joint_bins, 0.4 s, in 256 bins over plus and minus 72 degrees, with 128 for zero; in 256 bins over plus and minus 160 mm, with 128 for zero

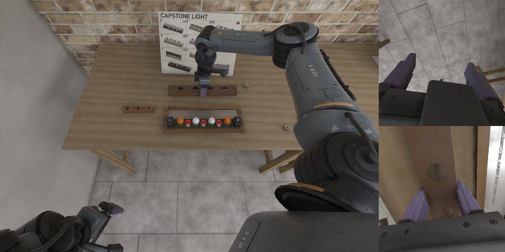R joints 85 63 -106 71 -70 4 61, 489 -533 890, 0 0 -100, -62 79 0, 52. L joints 140 21 -132 134 -45 21 -155, 340 121 1077, 0 0 -100, 20 -98 0, 94. Torso joints 455. Base. Head -52 63. Camera 199 -50 1568, 28 -36 -89, -79 -62 0

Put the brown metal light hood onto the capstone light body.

139 137 126 152 118 130 142 113 128 128 128 128 128 128 128 255 128 128 128 128 128 128
